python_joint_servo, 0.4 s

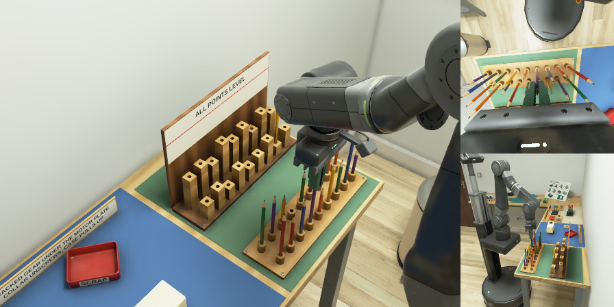R joints 6 18 103 0 58 -19, 420 -100 144, 0 0 -100, -23 97 0, 6. Torso joints 456. Base. Camera -34 456 890, 57 -44 -69, -61 -79 -1
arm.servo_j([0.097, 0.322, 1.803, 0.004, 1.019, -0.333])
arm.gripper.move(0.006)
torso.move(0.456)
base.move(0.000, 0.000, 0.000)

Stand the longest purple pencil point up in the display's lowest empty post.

arm.servo_j([0.098, 0.296, 1.782, 0.004, 1.066, -0.333])
arm.gripper.move(0.000)
